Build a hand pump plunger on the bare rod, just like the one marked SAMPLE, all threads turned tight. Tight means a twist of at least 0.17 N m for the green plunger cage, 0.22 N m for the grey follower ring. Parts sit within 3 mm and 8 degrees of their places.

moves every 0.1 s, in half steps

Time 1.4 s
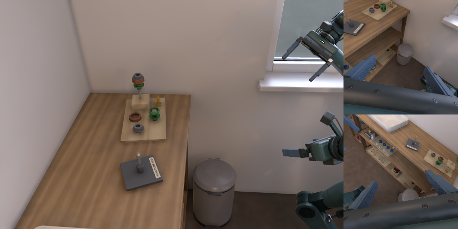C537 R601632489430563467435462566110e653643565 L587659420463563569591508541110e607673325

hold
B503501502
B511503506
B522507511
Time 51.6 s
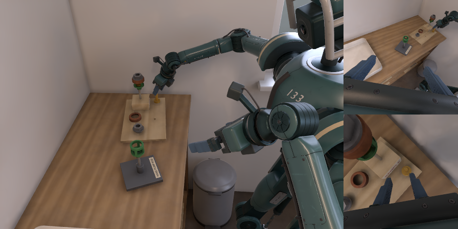C537 R470700565462588527557500582040e564633555 L515612382446563556576508564110e560626296

R483508535
R482514539500500500485
R488526528
R494536513
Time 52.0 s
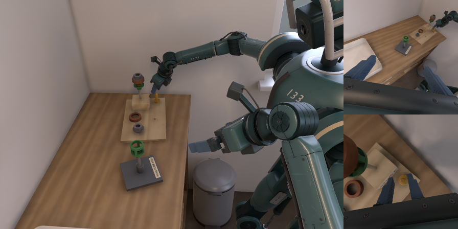C537 R467704571462588526557500582026e561636554 L515612382446563556576508564110e561626296

R500534503
R500524500
R502512501
R500504500
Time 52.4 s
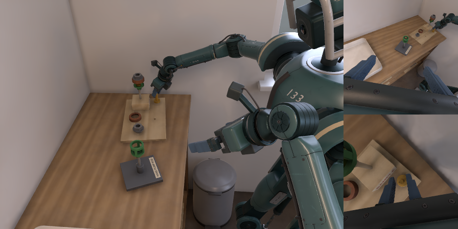C537 R467708572462588527557500582025e560638553 L515612382446563556576508564110e561626296

hold
R498500499500500500482
hold
hold
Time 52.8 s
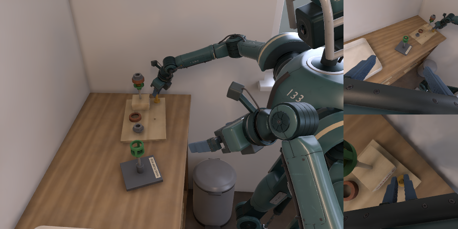C537 R466708572462588527557500582013e560638553 L515612382446563556576508564110e561626296

hold
R500498500
hold
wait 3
R500472500
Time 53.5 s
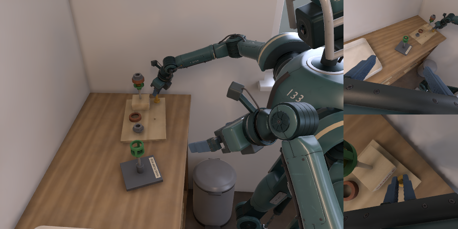C537 R466708571462588527557500582012e560638553 L515612382446563556576508564110e560626296

R501444493
R498432460500494500500
R494438424500488500500
R491448396500484500500e498482503
